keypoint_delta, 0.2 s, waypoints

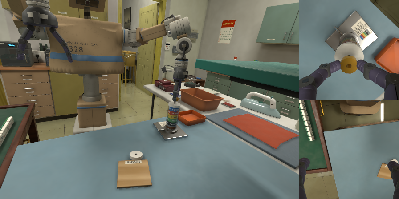R -351 72 526, 0 100 0, 95 0 33, 126, tips 0 -74 146, 0 74 147. L 146 230 669, 0 100 0, 35 0 94, 22, tips 0 19 145, 0 -19 146. Base. Camera 425, 3 35 94, 100 -8 0

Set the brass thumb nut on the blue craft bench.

R500500500500500501500500501 L489480500497500486507500514t500472486i500541476 B500499500
